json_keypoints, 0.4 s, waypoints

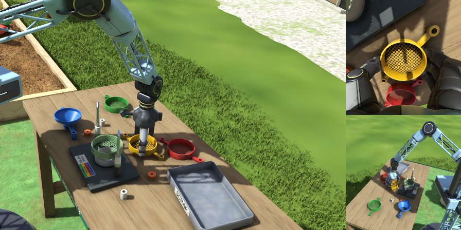R 441 575 789, 0 -1 -100, -55 83 0, 108, tips 0 -67 176, 30 58 178, 0 65 178, -30 58 178. Base. Camera 1096 -392 1652, -41 75 -52, 83 54 12
{"arm": {"points": [441.3, 576.1, 908.8, 476.3, 521.7, 789.1, 405.3, 628.5, 788.5], "thumb": [0.0, -66.7, 176.4], "index": [30.3, 58.5, 178.4], "middle": [0.0, 64.9, 177.9], "ring": [-30.3, 57.9, 178.4]}, "base": [0.0, 0.0, 0.000]}

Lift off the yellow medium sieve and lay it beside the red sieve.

{"arm": {"points": [440.7, 574.8, 902.5, 472.0, 527.1, 782.6, 409.1, 621.7, 782.4], "thumb": [0.0, -45.1, 176.4], "index": [30.3, 48.8, 178.4], "middle": [0.0, 47.5, 178.0], "ring": [-30.3, 48.0, 178.3]}}
